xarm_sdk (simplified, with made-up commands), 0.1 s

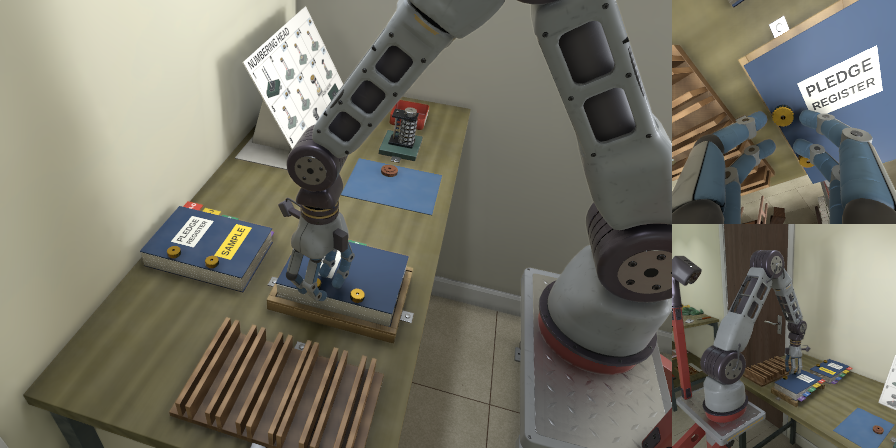R 709 30 86, -6 3 -100, -43 -90 0, 36, tips 18 -26 147, 18 25 147, -18 18 145, -18 -18 145. Base. Camera 548 630 747, 18 -74 -65, -96 -27 5
arm.set_servo_cartesian([708.8, 30.1, 85.8, 180.0, 3.7, -25.7])
arm.set_gripper_position(240)
arm.move_thumb(18.0, -26.2, 146.9)
arm.move_index(18.4, 25.4, 146.6)
arm.move_middle(-18.4, 18.4, 144.8)
arm.move_ring(-18.4, -18.3, 145.1)
base.move(0.0, 0.0, 0.0)

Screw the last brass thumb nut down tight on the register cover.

arm.set_servo_cartesian([707.2, 22.1, 86.2, 179.9, 3.7, 2.4])
arm.set_gripper_position(237)
arm.move_thumb(18.0, -25.6, 146.7)
arm.move_index(18.4, 25.4, 146.3)
arm.move_middle(-18.4, 24.7, 146.2)
arm.move_ring(-18.4, -24.5, 146.4)
base.move(0.0, -0.1, 0.0)
